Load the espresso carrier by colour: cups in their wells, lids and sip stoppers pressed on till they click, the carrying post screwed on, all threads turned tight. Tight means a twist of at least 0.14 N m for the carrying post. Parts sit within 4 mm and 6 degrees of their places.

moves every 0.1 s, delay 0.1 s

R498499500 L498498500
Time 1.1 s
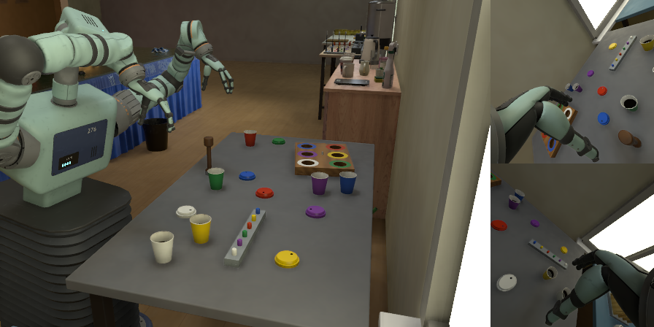C521 R441573513499600500587501451081t513490603i518589604m503590605e390527456 L473569608500600500412500548080t513510603i518411604m503410605e425573668

R498495500e497494502 L497494500e499495501
R497486500500500499500e491482505 L497486500500500499500e495486502
R495477501e486472507 L496478501e492475504
R495473501e486469508 L495473501e493471503
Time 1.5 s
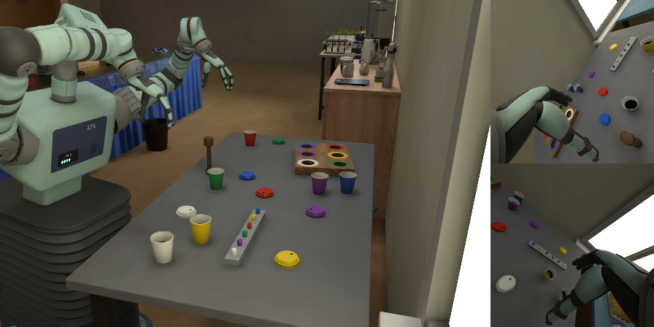C521 R441569513500600500587500451081t513490603i518589604m503590605e388523457 L473565608501600500412501548080t513510603i518411604m503410605e424570668

R498473500e488471508 L497472500e497471501
R500479499500500500500e492476506 L500478499e498475501
R501483498e494479505 L502483498e498478502
R502487498e496480504 L502486498e498480502
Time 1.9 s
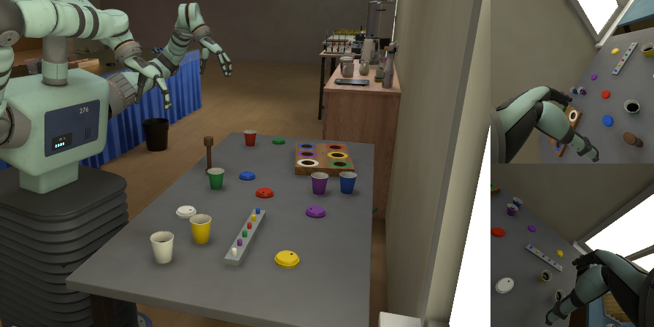C521 R440559513500600500587500451081t513490603i518589604m503590605e382510460 L472555608501600500412501548080t513510603i518411604m503410605e422557669

R501494498500500500500e498485503 L500492498500500500500e498486502
L499498498
R499500499
L499498499500500500500
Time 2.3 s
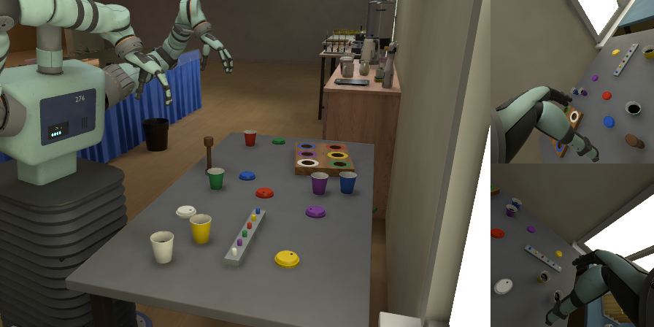C521 R441557513499600500587500451081t513490603i518589604m503590605e380503461 L473553608500600500412500548080t513510603i518411604m503410605e421551670

hold
hold
R497497500 L498498501
L500500501
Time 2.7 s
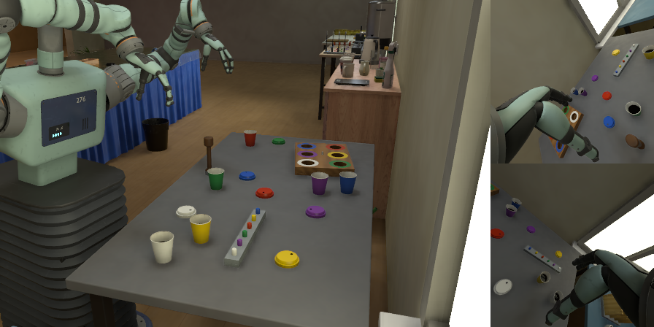C521 R441557513499600500587500451081t513490603i518589604m503590605e380503461 L473553607500600500412500548080t513510603i518411604m503410605e421551670

L503504500499500500500e503506500
L507508499497500501500e506511499
L510511499497501501500e507514499
L512515498497501501500e509518498
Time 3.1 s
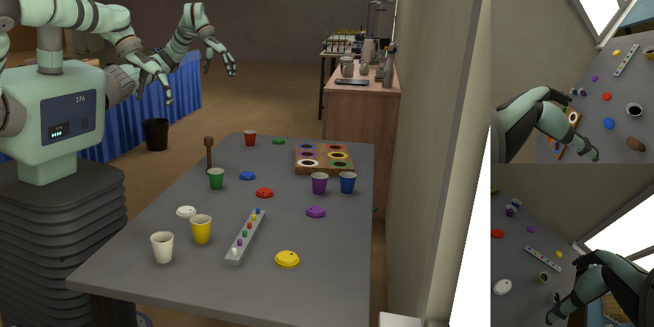C521 R441557513499600500587500451081t513490603i518589604m503590605e380503461 L476556608499600497412500548080t513510603i518411604m503410605e422554670

L513519494496502502500e512520496
L515522489495504502500e515522494
Re501500500 L517524483495505502500e518524491
L517526476496507501500e522524487
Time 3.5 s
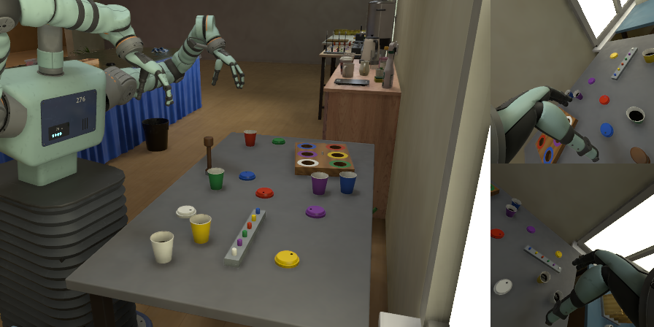C521 R441557513499600500587500451081t513490603i518589604m503590605e380503461 L483566604495599491415501552080t513510603i518411604m503410605e427563669

L516527468497509501500e525523484
L514526462497510501500e528523480
L511523456498511500500e530520476
L508522451499513499500e531516473
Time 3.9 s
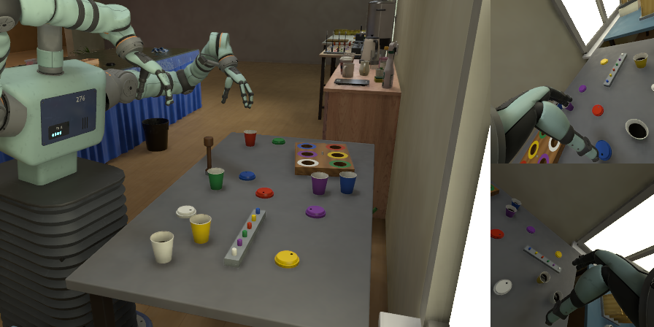C521 R441557513499600500587500451081t513490603i518589604m503590605e380503461 L490579589491599488422501563080t513510603i518411604m503410605e438572662

L505518449501514497500e531510470
L501515449502514496500e529507470
L498511452502514496500e526503471
L496509457502513496500e522501473
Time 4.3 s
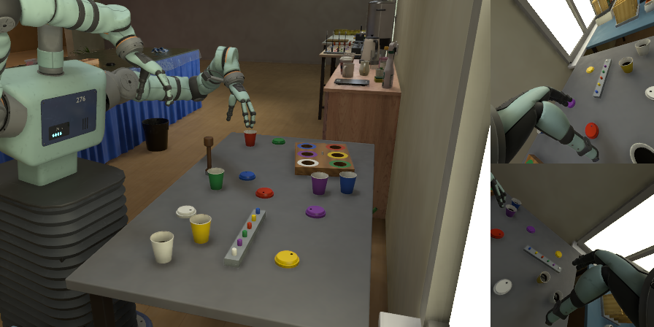C521 R441557513499600500587500451081t513490603i518589604m503590605e380503461 L492587567492599493438501578080t513510603i518411604m503410605e451576649

L494506462503511495500e519497475
L494504469503509495500e515495479
L494503476502508496500e512496483
L495501484501506497500e508498488
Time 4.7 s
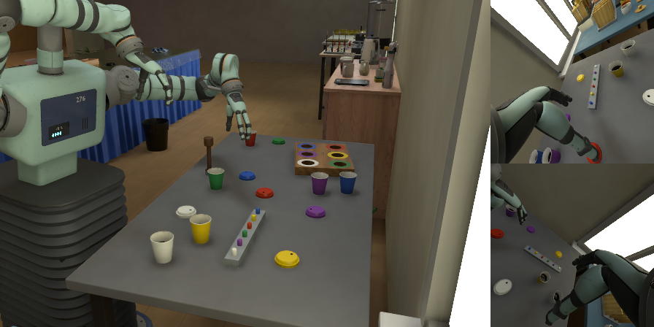C521 R441557513499600500587500451081t513490603i518589604m503590605e380503461 L491591552498600499451500587080t513510603i518411604m503410605e460574638

L497500491e504499493
hold
L498498500500500500500
hold
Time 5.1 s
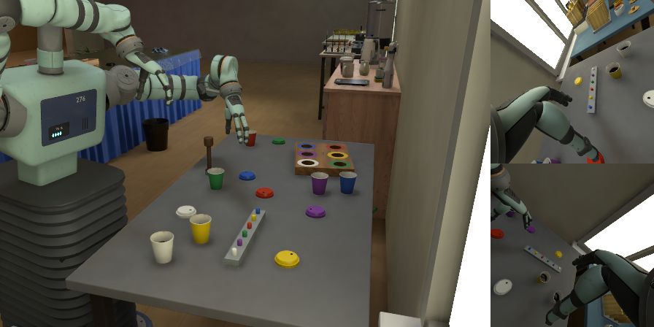C521 R441557513499600500587500451081t513490603i518589604m503590605e380503461 L490591548500600500454500589080t513510603i518411604m503410605e461573636

hold
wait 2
L498497499
hold
L498497500
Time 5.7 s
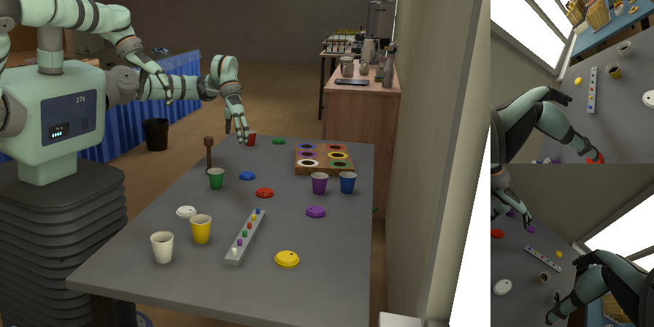C521 R441557513499600500587500451081t513490603i518589604m503590605e380503461 L490591548500600500454500589080t513510603i518411604m503410605e462573635

hold
hold
hold
R498499501501500501500
R497501503504500502500
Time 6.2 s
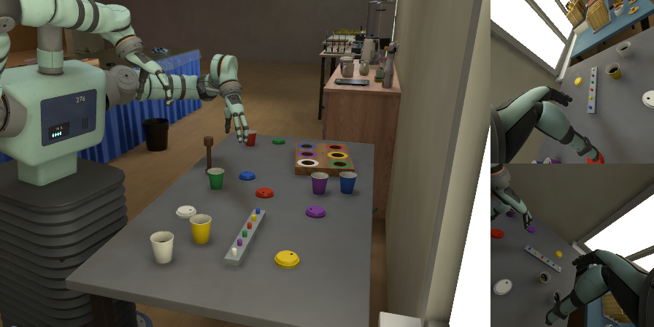C521 R441557513499600500587500451081t513490603i518589604m503590605e380503461 L490591548500600500454500589080t513510603i518411604m503410605e462573635

R496504508509500503500e502505495
R494507513514501505500e503507493
R491507518520502507500e504511489
R489506524525503509500e505514486
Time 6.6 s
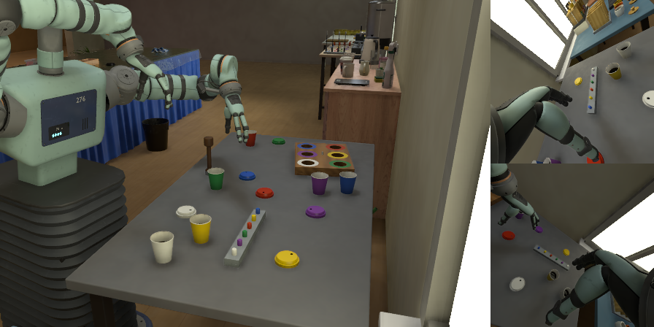C521 R440559517494599512587511451081t513490603i518589604m503590605e381505460 L490591548500600500454500589080t513510603i518411604m503410605e462573635

R486504529530504511500e506517485
R485498533536506513500e505520482
R485489535541510516500e505523480
R487478534545513520500e505526479
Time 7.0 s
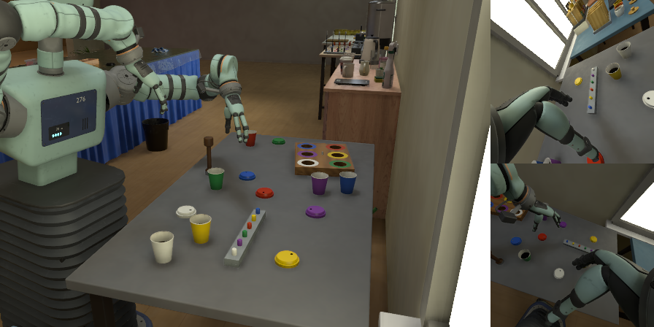C521 R434561531482582555579545459081t513490603i518589604m503590605e383512453 L490591548500600500454500589080t513510603i518411604m503410605e462573635

R490466530549516524500e503529477
R497455522552519528500e501532476
R506445510554522532500e500534477
R518440494555525537500e498537476
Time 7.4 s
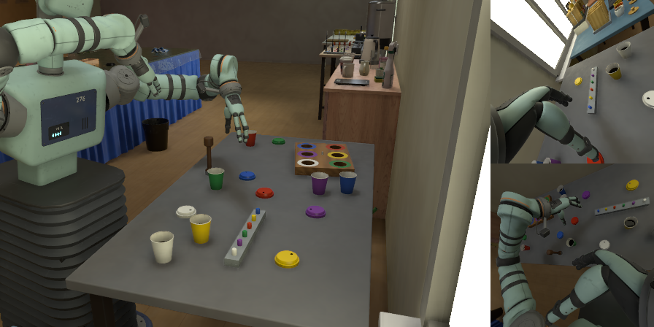C521 R431545546484517597548587493081t513490603i518589604m503590605e384523444 L490591548500600500454500589080t513510603i518411604m503410605e462573635

R529441475557526541500e495537476
R538449456557526544500e492539477
R544463439557527547500e490539479
R548482425557526550500
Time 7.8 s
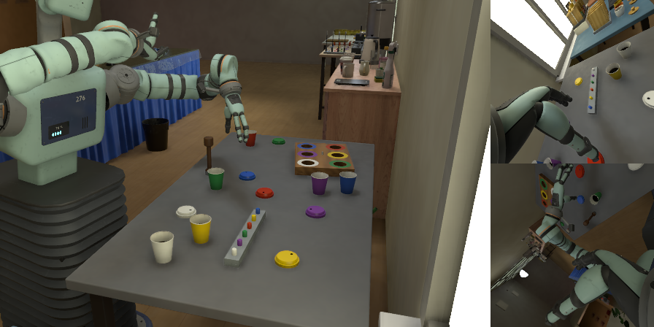C521 R448516532544440566499574568081t513490603i518589604m503590605e380541432 L490591548500600500454500589080t513510603i518411604m503410605e462573636

R547503416555525551500 L499498499
R539524413554524551500e481533484
R528542414553525550500e481535486
R516557418550525549500e480533488
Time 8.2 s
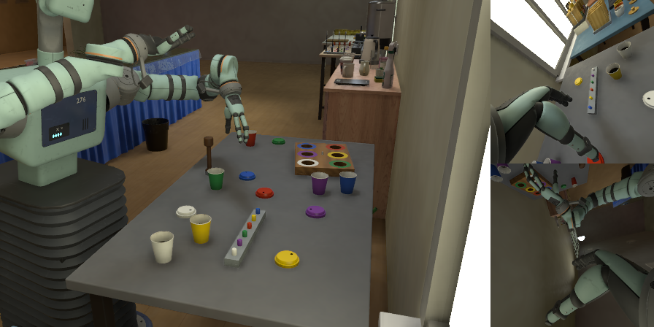C521 R469522493596473495504497600081t513490603i518589604m503590605e371554425 L490591548500600500454500589080t513510603i518411604m503410605e462573635

R502568424547525548500e477530489
R488572433544526545500e476526491
R475571443540526543500e476523493
R465565454534524540500e476519494
